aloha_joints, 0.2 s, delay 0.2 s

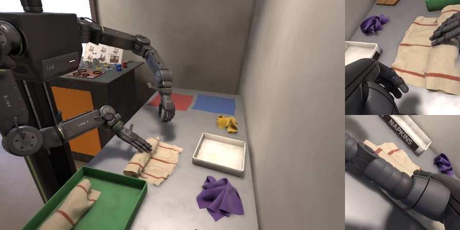R joints 19 19 -68 101 -16 -75 73, 417 -8 821, 10 0 -100, 100 0 10, 81, tips 102 1 26, 23 120 82, 4 129 86, -15 121 83, -32 104 71. L joints 70 47 -97 92 85 -43 2, 498 155 913, -26 0 -96, -69 70 19, 32, tips 13 -17 104, 18 -61 105, 3 -62 105, -10 -62 102, -23 -64 92. Torso joints 830. Base. Camera 755 -643 1383, -22 85 -48, 97 26 3
[1.224, 0.825, -1.688, 1.614, 1.487, -0.750, 0.031, 0.40, 0.013, -0.017, 0.104, 0.018, -0.061, 0.105, 0.003, -0.062, 0.105, -0.010, -0.062, 0.102, -0.023, -0.064, 0.092, 0.334, 0.339, -1.190, 1.770, -0.271, -1.312, 1.267, 1.00, 0.102, 0.001, 0.026, 0.023, 0.120, 0.082, 0.004, 0.129, 0.086, -0.015, 0.121, 0.083, -0.032, 0.104, 0.071, 0.830, 0.000, 0.000, 0.000]

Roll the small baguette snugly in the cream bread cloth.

[1.224, 0.825, -1.688, 1.613, 1.487, -0.751, 0.031, 0.40, 0.012, -0.016, 0.105, 0.018, -0.062, 0.105, 0.003, -0.062, 0.105, -0.010, -0.062, 0.102, -0.024, -0.064, 0.092, 0.235, 0.324, -1.175, 1.829, -0.353, -1.350, 1.247, 1.00, 0.102, 0.001, 0.027, 0.024, 0.119, 0.083, 0.004, 0.128, 0.086, -0.015, 0.120, 0.084, -0.032, 0.104, 0.071, 0.830, 0.000, 0.000, 0.000]
